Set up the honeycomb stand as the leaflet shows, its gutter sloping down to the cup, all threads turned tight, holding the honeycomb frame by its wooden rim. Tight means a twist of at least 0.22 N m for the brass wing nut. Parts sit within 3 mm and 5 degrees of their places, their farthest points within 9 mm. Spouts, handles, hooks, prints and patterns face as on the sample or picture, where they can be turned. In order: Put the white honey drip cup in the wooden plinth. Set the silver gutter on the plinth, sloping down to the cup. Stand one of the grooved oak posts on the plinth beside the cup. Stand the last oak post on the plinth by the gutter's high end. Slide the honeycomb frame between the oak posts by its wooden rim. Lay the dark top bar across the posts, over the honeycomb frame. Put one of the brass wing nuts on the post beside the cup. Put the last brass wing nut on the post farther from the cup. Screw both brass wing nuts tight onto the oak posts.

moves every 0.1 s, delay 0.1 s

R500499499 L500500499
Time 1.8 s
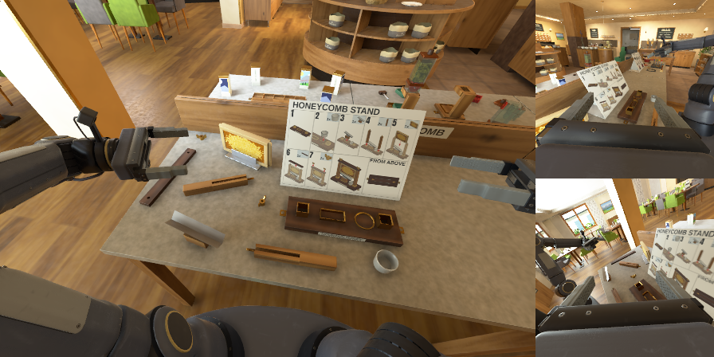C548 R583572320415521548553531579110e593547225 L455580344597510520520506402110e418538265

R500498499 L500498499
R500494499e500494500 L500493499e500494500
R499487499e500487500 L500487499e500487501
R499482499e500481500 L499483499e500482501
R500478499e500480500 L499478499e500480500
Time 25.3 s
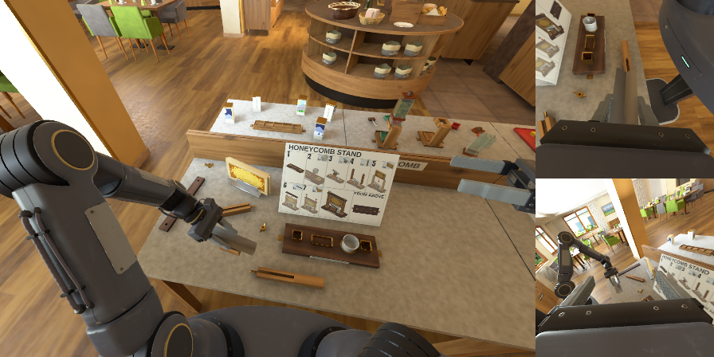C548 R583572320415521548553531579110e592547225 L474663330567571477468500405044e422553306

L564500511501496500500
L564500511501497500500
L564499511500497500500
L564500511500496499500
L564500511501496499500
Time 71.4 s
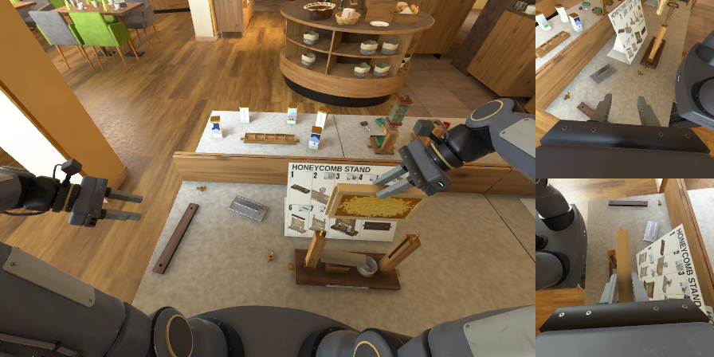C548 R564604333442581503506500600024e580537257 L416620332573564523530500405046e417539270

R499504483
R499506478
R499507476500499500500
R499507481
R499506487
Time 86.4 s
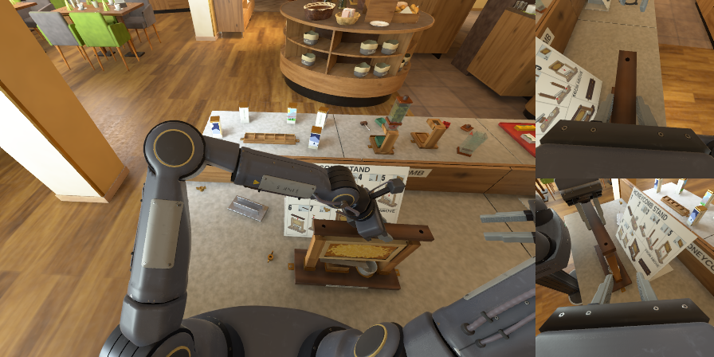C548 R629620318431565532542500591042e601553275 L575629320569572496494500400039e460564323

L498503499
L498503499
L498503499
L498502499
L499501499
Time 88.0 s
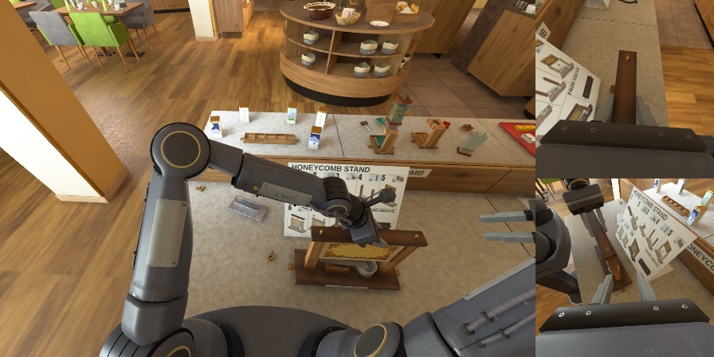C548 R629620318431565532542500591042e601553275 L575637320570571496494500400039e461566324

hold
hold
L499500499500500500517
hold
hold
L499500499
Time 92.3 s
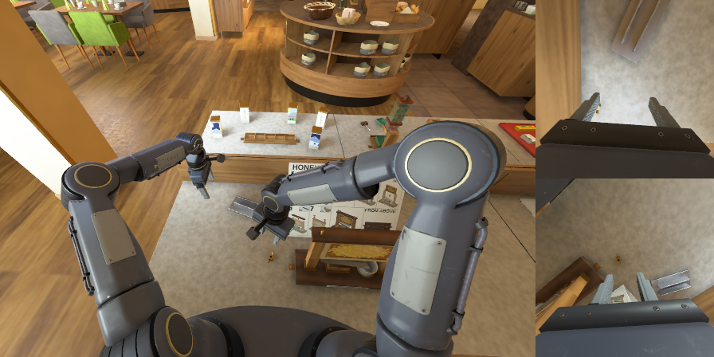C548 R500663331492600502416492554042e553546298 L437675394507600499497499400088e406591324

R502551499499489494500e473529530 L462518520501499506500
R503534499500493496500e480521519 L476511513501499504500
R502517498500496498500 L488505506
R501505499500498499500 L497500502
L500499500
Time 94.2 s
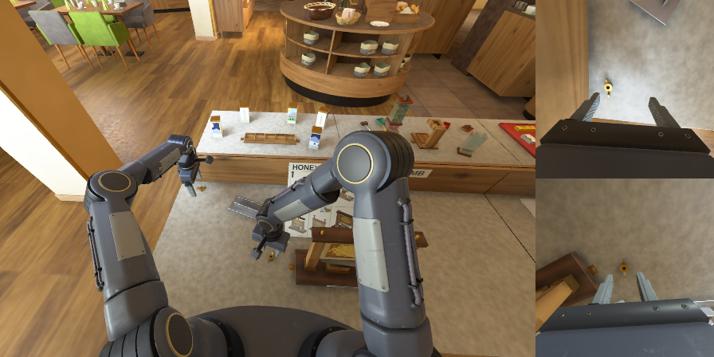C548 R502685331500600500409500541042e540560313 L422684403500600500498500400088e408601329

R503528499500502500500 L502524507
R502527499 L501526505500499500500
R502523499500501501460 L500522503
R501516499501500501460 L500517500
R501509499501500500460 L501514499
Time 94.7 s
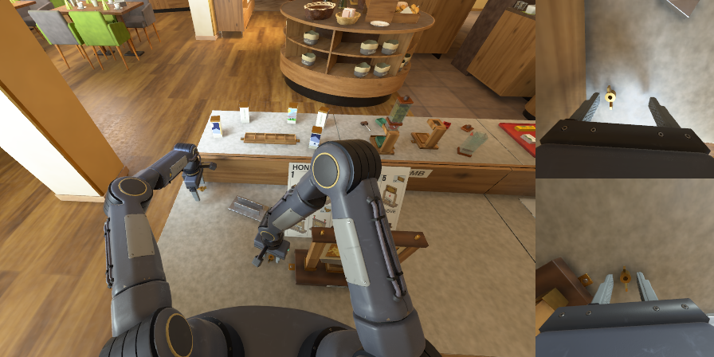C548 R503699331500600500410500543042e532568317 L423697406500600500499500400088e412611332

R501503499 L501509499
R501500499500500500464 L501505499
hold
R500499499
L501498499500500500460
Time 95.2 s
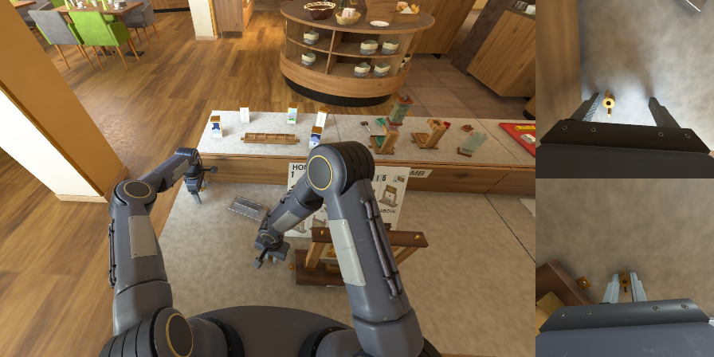C548 R502701331500600500410500543019e530570318 L423701406500600500499500400088e413614333

L501499499500500500460
L501499499500500500460
hold
hold
L501498498501500500460
L501499498501500500460
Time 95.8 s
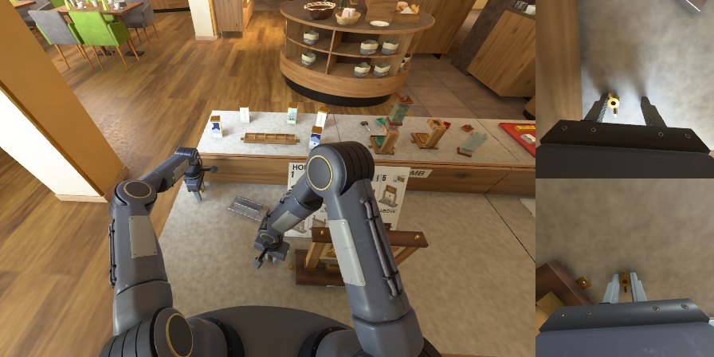C548 R502701331500600500410500543019e530570318 L423701406500600500499500400051e413614333

L500499499500500500460
L501499499500500500460
L501499499500500500464
hold
hold
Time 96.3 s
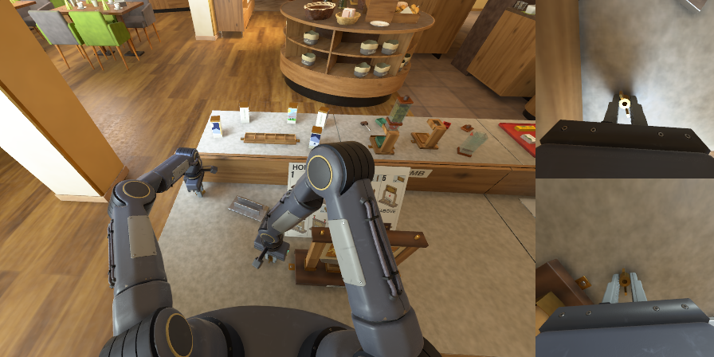C548 R502701331500600500410500543019e530570318 L423701406500600500499500400018e413614333

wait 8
R501493499
R501485499500499500500 L501498498
R501473499500496500500 L501492497
R501461499500490500500 L502485496
R501449499500482500500e537475486 L508477490500496500500
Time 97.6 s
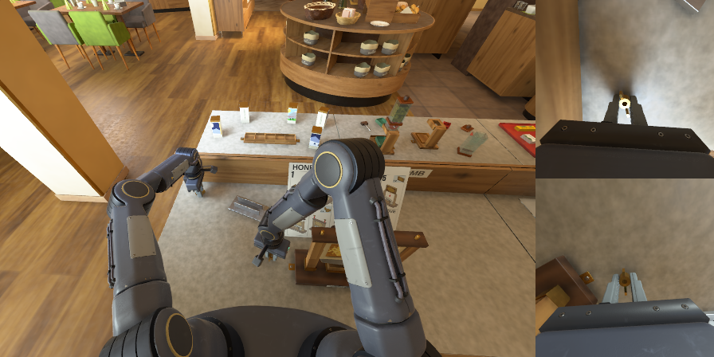C548 R502694331500600500409500541019e534565316 L423700405500600500499500400018e412613332

R501441499500475500500 L516471484500491500500e494470495
R501439499500472500500 L529469477500485500500e497461492
R501437499500471500500 L541469470500479500500e500459491
R501437499499471500500 L545470466500476500500
R501438499499471500500 L546470466500475500500
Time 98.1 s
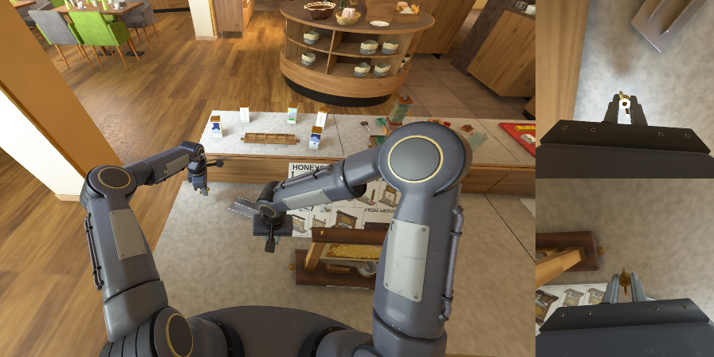C548 R502663331500600501400500496019e555551304 L435685396500600500521501402018e409595328

R500438499500471500500 L546470467499475500500
R501438499500471499500 L546469467499475500500
R506442499500471499500 L546469466500475500500
R513449498500471500500 L546469466500474500500
R528466495500471500500 L546470467500475499500
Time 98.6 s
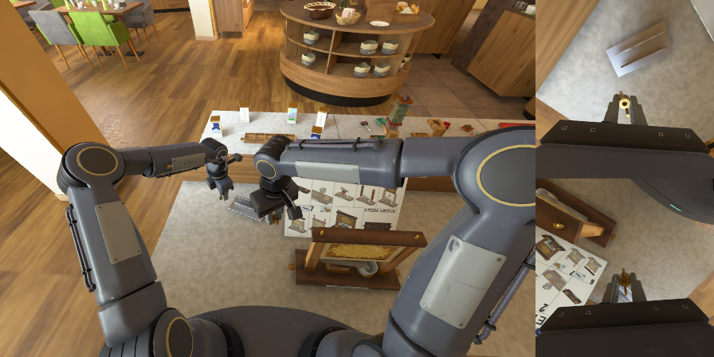C548 R504629331500600500417500444019e566544291 L459669377499600501563501422018e416575322

R543482493500471500500 L546470467500475499500
R555492492500471500500 L547470467499475500500
R561497492500471500500 L547469466499475500500
R563500491500471499500 L546469466500475500500
R562500491500470499500 L544470467500475500500
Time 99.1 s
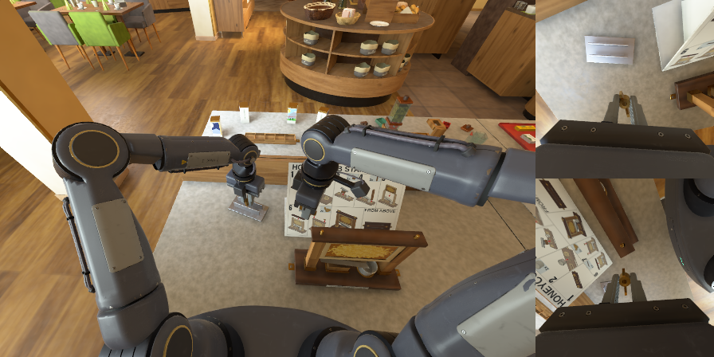C548 R527619328499600501459500409019e580540272 L484653360500600500592500460018e428560317

R563500491500470499500 L545470466500474500500
R562500491500470499500 L545470466500474500500
R561500491500470500500 L545471467500475500500
R562499492500470500500 L545470467500475499500
R561499492500470499500 L544470467500475499500
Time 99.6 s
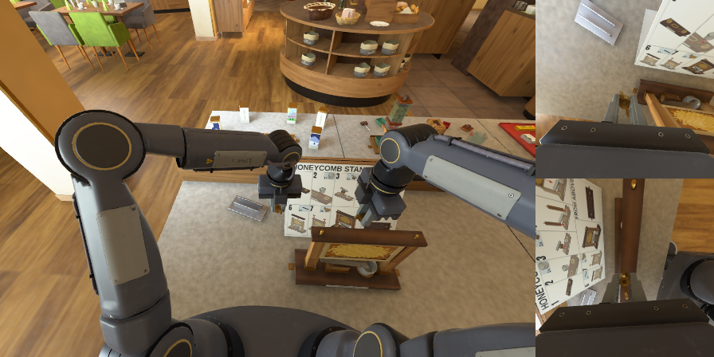C548 R562620323499600500513500401019e580537251 L509637342499600500600501507018e443550310

R560499491500471499500 L543470468499476500500
R556500491500473499500 L541473470499477500500
R550500493501475499500 L536476473500479500500
R533499495501483499500 L523484481500486500500
R515499497500491499500 L511491490500493499500
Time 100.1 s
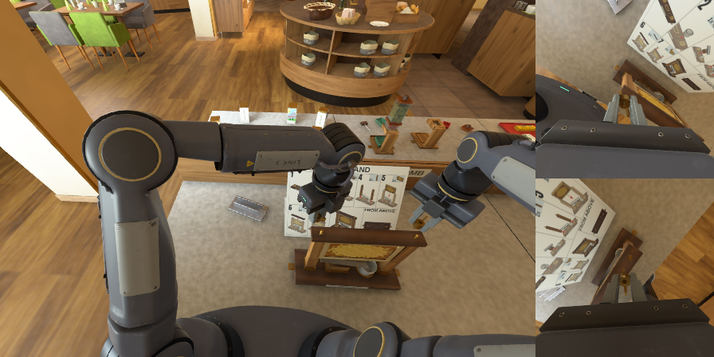C548 R593620319499600500560501420019e577536246 L532622325499600500587501549018e458546304

R504499499 L503496496
hold
R499499499 L499499499500500500500
hold
L499500499
hold
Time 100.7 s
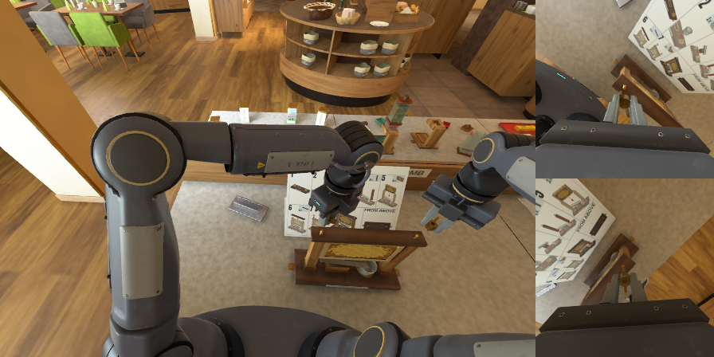C548 R598620319500600500566500425019e577536247 L535619323500600500584500554018e461546303

hold
L499499499
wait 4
R497498499 L497500499
L496500499
hold
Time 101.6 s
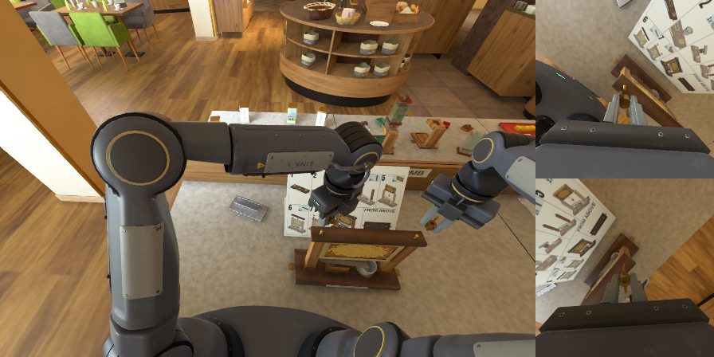C548 R597620319500600500566500425019e577536247 L535620323500600500584500554018e461546303

hold
R499502499
R499506500
R498514500 L499499499
R498520501500500501500
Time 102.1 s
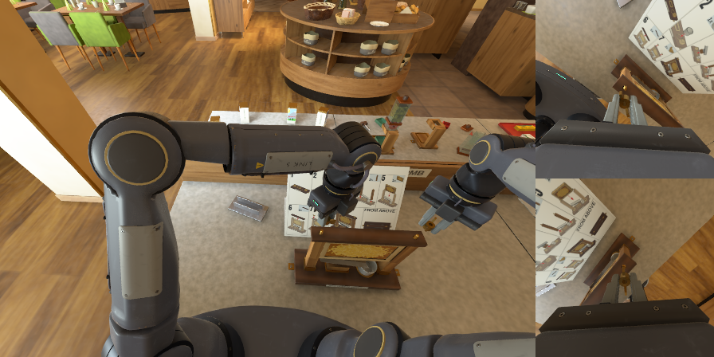C548 R597622319500600500566500425019e578536247 L535620323500600500584500554018e460545303

R499521501
R499518500
R498513499
R499508499
R499505499
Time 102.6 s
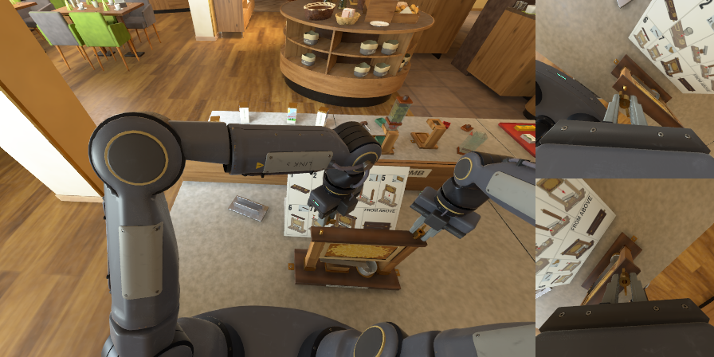C548 R597632320499600500566501425019e581537251 L535620323500600500584500554018e460545303

R499505499
R499503499
R499501499
R498500499501500500500
hold
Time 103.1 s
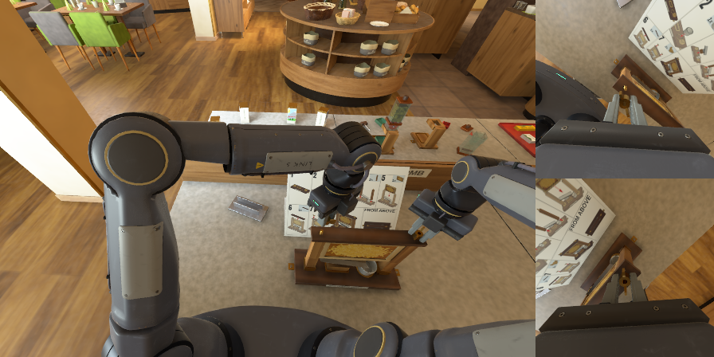C548 R597634320499600500566500425019e582537252 L535620323500600500584500554018e460545303

hold
L499502499
L499506499
L499514500
L499520500
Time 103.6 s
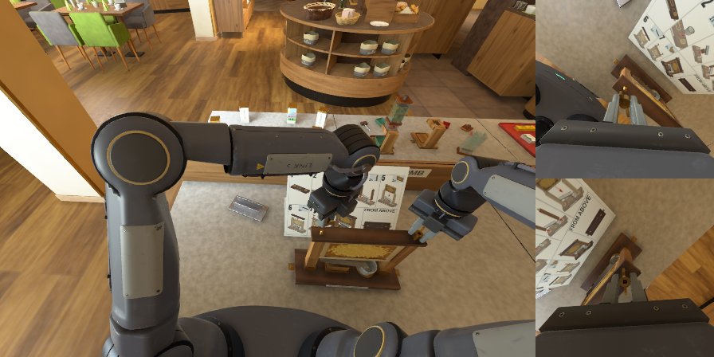C548 R597634319499600500566501425019e581537252 L535622323500600500584500554018e461546303

L499522500501500500500
L499519499
L499513499
L499508499
L499506499
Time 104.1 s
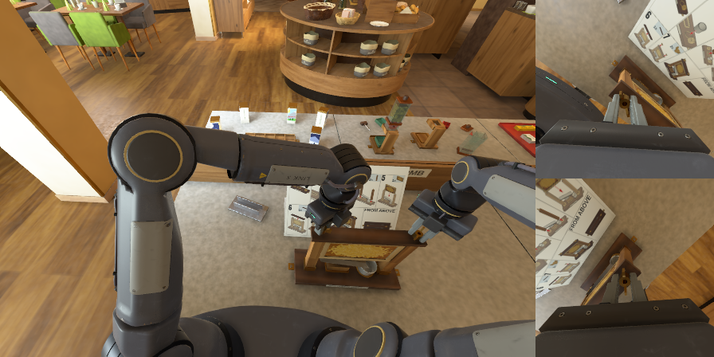C548 R597634319499600500566501425019e581537252 L535632323500600501584500554018e463548306

L499505499
L499503499
hold
hold
R499500499500511500500 L499501499500511500500
R499500499500524500500 L500501500500525500500
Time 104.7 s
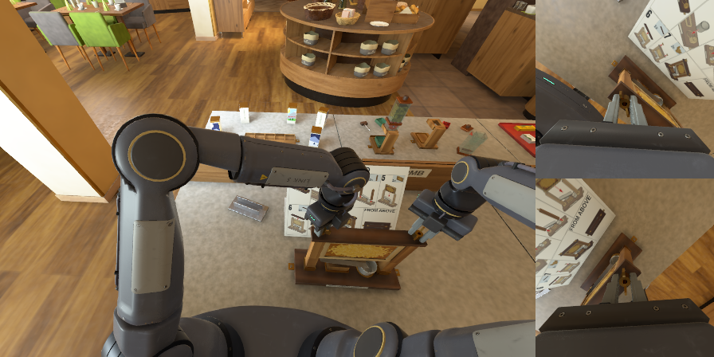C548 R597634319499600500565501424019e581537252 L535634323500600501585500553018e463548306

R499500499500537500500 L500501500500539500500
R499500499500548500500 L500501499500549500500
R499500499500552500500 L499501499500552500500
R499500498500553501500 L499501499500554500500
R499500498499553501500 L499501499500555500500
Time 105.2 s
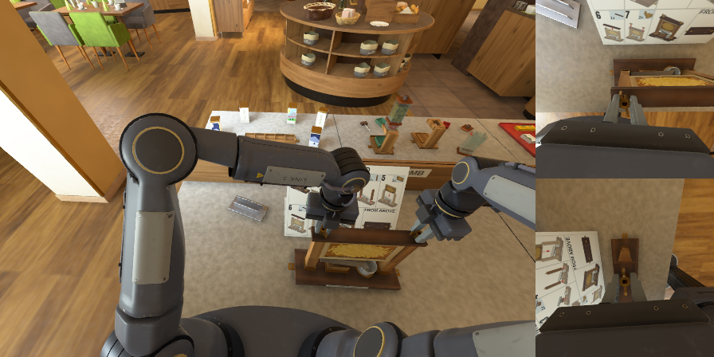C548 R597634319499600501490501401019e581537252 L535634323500600501596500474018e461552312

R499500499499553500500 L499501499500554500500
R499500499499553500500 L499501499500554500500
R499500498499554501500 L499501498500555500500
R499500498499554501500 L499501498500556500500
R498500499499552501500 L498501499500554501500
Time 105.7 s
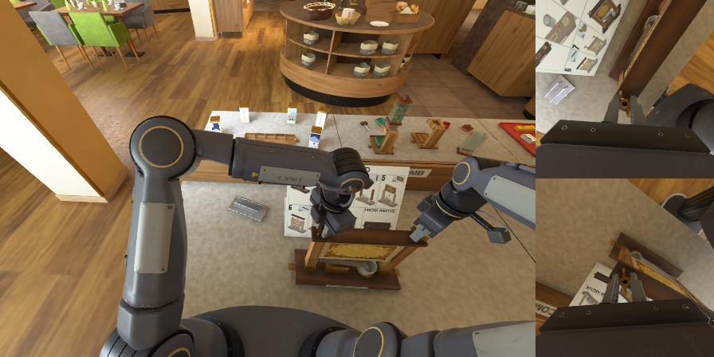C548 R597634319499600501411500455019e581537252 L536634323500600501528501404018e459559319

R498500499499553501500 L498501499500555501500
R498500499499553501500 L498501499500555501500
R498500499499553501500 L498501499500554500500
R498500498499552501500 L498501499500554500500
R498500498500554501500 L498501499500555501500
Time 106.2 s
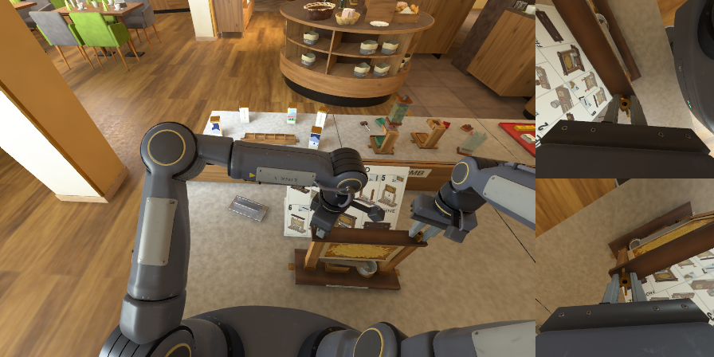C548 R597634319500600501414499551019e581537252 L535634323501600500433501426018e457566325

R498500499500553501500 L498501499500554501500
R499500499499552501500 L498501499500554500500
R499500499499553501500 L498501499500555500500
R499500499500554501500 L498501499500556500500
R499500499500552500500 L498501499500554500500
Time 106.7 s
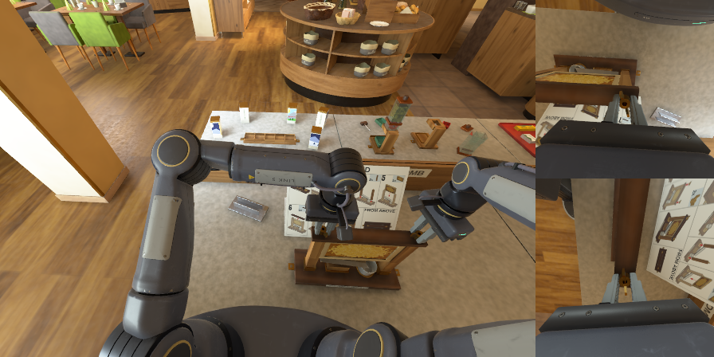C548 R597634319499600500496500600019e581537252 L535634323500600500402500518018e457574330

R499500499500553500500 L498501499500555500500e502519509
R499500499500554501500 L498501500500554500500
R499500499499553501500 L499501500500543500500
R499500499499550500500 L499502499501530500500
R498500499499542500500 L499501499501517500500
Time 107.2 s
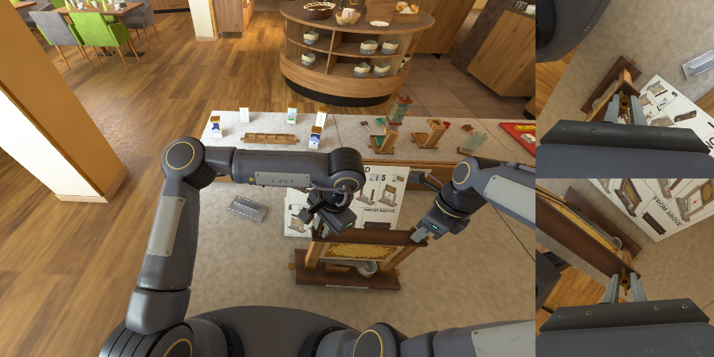C548 R597634319499600501582500558019e581537252 L535634323500600500453500588018e458582334

R498500498500531501500 L499501499500507500500
R498500498500516501500
hold
R499500499
hold
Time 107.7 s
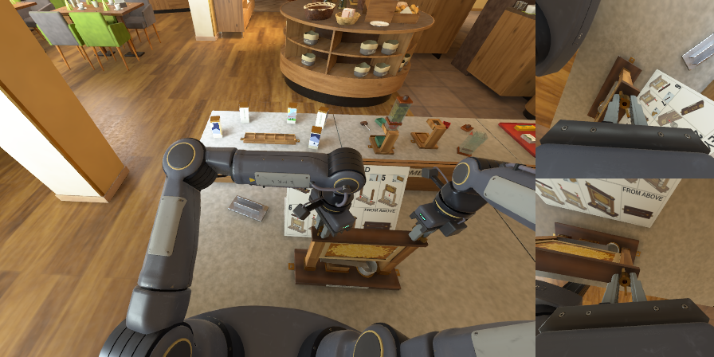C548 R597634319499600501597500523019e580537252 L535634323500600500463500593018e458583335

L499502499500500500539
L499502500500498500500
R499500499499500500538 L499502500500497500500
R498500499499498500500 L500502499500496500500
R498500499500496501500 L500501499500494500500
R499500499500496501500 L499499499500487500500
